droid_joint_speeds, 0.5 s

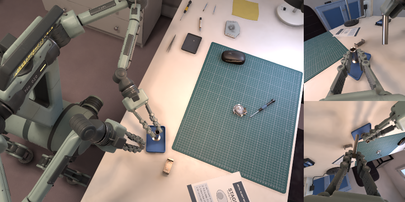R joints 92 45 -60 115 -99 89 -96, 561 -87 155, 52 31 -80, 14 89 44, 14. L joints 110 47 -114 131 -160 47 91, 586 20 64, 80 -48 -38, -52 -86 -1, 19. Torso joints 149. Camera 666 -376 1010, -13 47 -87, 93 37 6

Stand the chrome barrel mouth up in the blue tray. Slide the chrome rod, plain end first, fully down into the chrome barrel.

[0.00, 0.00, 0.00, 0.00, 0.00, 0.00, 0.00, 1.00, -0.09, 0.00, 0.01, 0.00, -0.10, 0.02, 0.02, 1.00, 0.000]
